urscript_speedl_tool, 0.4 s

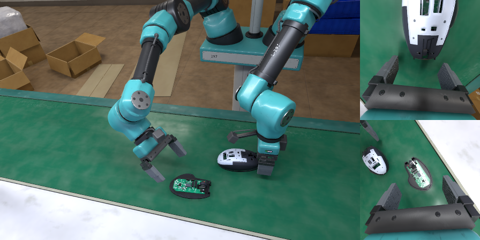R -84 566 437, 58 69 -42, -58 0 -81, 94. L 197 614 478, 0 100 0, 24 0 97, 90. Camera 648, -7 67 74, 100 10 0

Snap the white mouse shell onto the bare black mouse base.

speedl(in_tool([0.021, -0.010, 0.066, 0.01, 0.00, -0.01]), a=5) # right
rq_move(0) # right
speedl(in_tool([0.000, 0.000, 0.000, 0.00, 0.00, 0.00]), a=5) # left
rq_move(10) # left
